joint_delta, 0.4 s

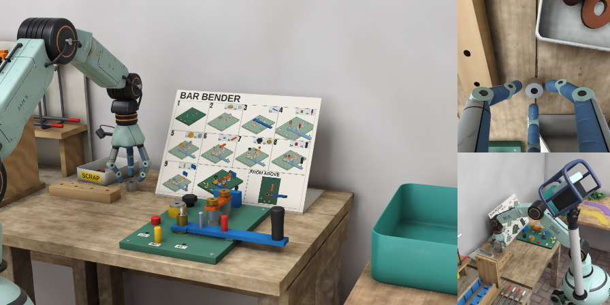R joints -3 34 77 -1 58 33, 568 26 26, 0 -1 -100, 87 -49 0, 43, tips 0 -30 147, 26 15 147, -26 15 147. Torso joints 164. Base. Camera -929 -970 570, 88 41 -26, 42 -91 -2

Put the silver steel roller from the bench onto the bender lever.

R500517505500477500501t500500500i500501500m499501500 B500500500
